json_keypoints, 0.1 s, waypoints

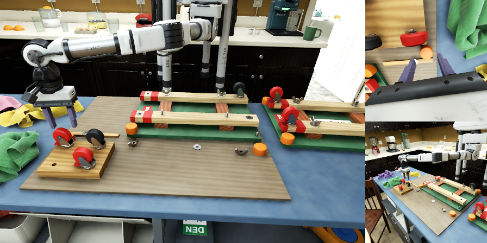R 589 -566 878, 0 1 -100, -13 -99 -1, 55. Base. Camera 1240 -329 1263, -82 19 -54, 22 98 2
{"arm": {"points": [589.1, -568.0, 997.9, 594.0, -529.4, 878.4, 584.7, -603.4, 877.4]}, "base": [0.0, 0.0, 0.000]}

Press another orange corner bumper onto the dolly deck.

{"arm": {"points": [589.9, -568.1, 985.1, 595.1, -530.0, 865.5, 585.8, -604.0, 864.8]}, "base": [0.2, 0.4, 0.000]}
